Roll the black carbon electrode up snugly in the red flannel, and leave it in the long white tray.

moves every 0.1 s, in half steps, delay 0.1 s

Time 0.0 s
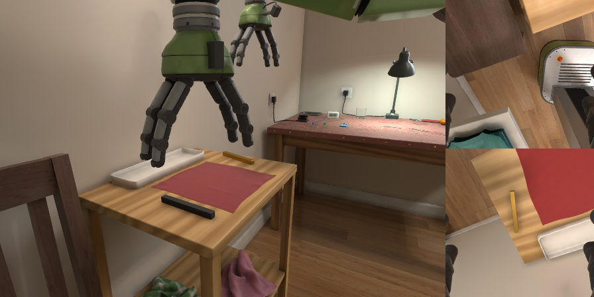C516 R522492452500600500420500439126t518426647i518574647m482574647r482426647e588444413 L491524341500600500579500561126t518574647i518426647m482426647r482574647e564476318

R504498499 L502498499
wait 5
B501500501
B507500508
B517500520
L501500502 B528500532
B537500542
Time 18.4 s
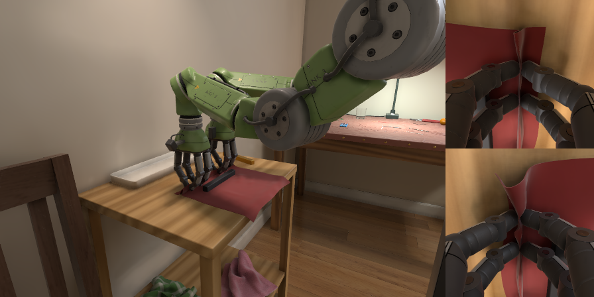C516 R497570444500600500585500448000t518493647i518508647m482508648r482492648e571506422 L479570414500600500414500552000t518508648i518492648m482493648r482508648e528517355

R500500500
hold
hold
hold
R511490494506500511500 L509490495507500512500
R517482489515500522500 L515482490515500522500
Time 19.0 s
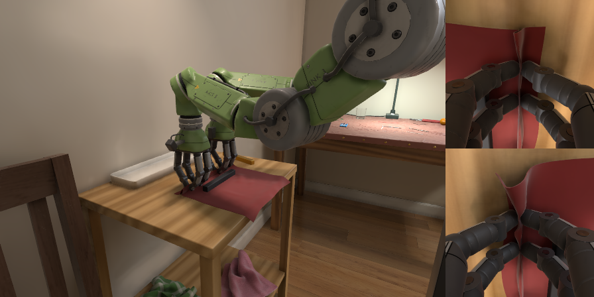C516 R497570444497600501585503448000t518493647i518508647m482508648r482492648e573507421 L479570414497600501414497552000t518508648i518493648m482493648r482508648e529518354

R524478485517500528500 L524478485517500528500
R526478484517500528500 L526478484517500528500
R526482484517500528500 L526482484517500528500
R526488484516500526500 L526488484516500526500
R528496483516500526500 L528496483516500526500
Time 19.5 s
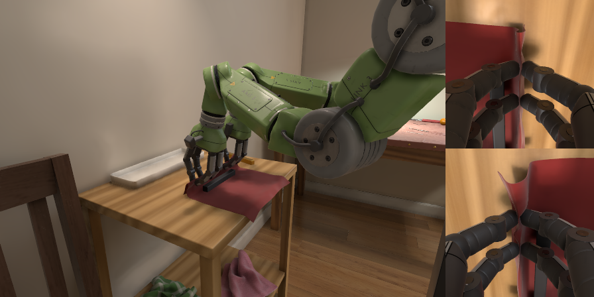C516 R503564440472595517581533451000t518493647i518508647m482508648r482492648e595512415 L485565410472595517419467549000t518508648i518493648m482493648r482508648e543524338

R530500483516500526500 L530500483516500526500
R534506481516500526500r500524487 L533506479516500526500
R534510481514500525500r500523487 L533508479514500525500m500523487
R524508485509500518500t500509495i500486492m500484491r500516491 L524508485511500517500t500489494i500516491m500515491r500484491
R514504491505500509500t500498498i500500497m500499496r500502496 L514504491505500509500t500501497i500501496m500501496r500498496
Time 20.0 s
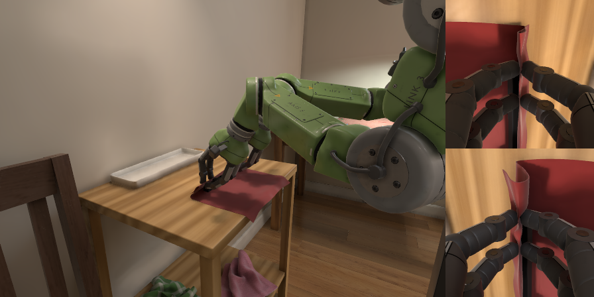C516 R510565436453583528571555456000t518492647i518507647m482507647r482492648e616514412 L492565406453583528429445543000t518508648i518493648m482493648r482508648e553526320

R512504493504500505500t500491499i500510499m500510499r500492498 L510504492504500505500t500509499i500491499m500491499r500509499
R516506492504500505500t500489501i500512501m500511500r500490500 L515506490504500505500t500511500i500489500m500489500r500511500
R526508484504500505500t500491501m500511501r500489501 L526508484505500507500i500489501m500489501
R538506475505500509500t500497501i500504501m500504501r500495501 L538504477505500509500t500502500i500497500m500497500r500503500
R559498463510500515500t500495500i500506500m500506500r500493500 L561498462508500516500t500504500i500495500m500495500r500505500
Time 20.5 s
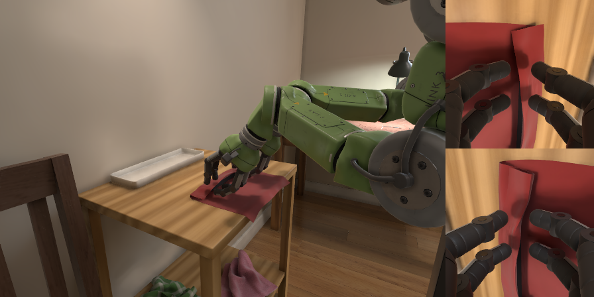C516 R515567432448579532568561459021t518481647i518518647m482518647r482482647e625513414 L497567403448579532432439541020t518518647i518482646m482482646r482518647e555525310

R581490455515500522500r500495500 L578490452513500523500t500505500i500495500m500495500r500505500
R592492455513500523500 L583492441515500522500
R592500460512500521500 L580500438511500519500
R579508464511500517500 L569508444510500515500
R565514469507500514500 L560514454509500514500
